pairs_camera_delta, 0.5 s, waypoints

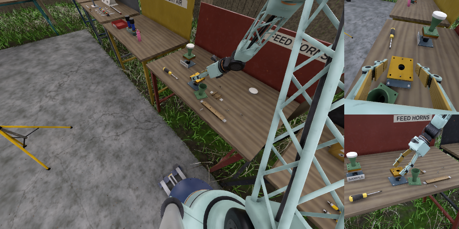R 217 -315 932, -42 -6 90, 79 -52 34, 106. Camera 710, 0 -55 -84

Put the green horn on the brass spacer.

position x=+33 y=+101 z=-137 rotation rx=-6.6 ry=+14.2 rz=+15.2 grip=-22
